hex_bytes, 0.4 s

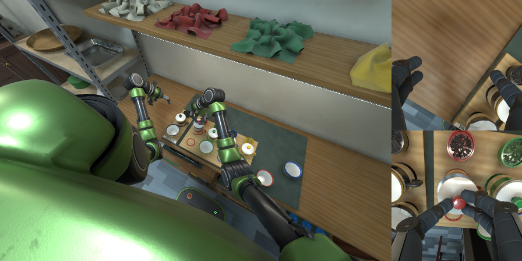R 17 650 454, 0 100 0, 95 0 -30, 10, tips 0 -13 145, 12 14 147, -12 13 146. L -231 641 596, 0 95 30, 100 -1 1, 98, tips 0 58 146, 12 -57 147, -12 -57 147. Base. Camera 1630, 0 86 51, 100 0 0

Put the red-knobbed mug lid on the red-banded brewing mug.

7FF7FF809800800800FFF8008008008008008008008008008007FC805800800800381800800800800800800800800800800800800
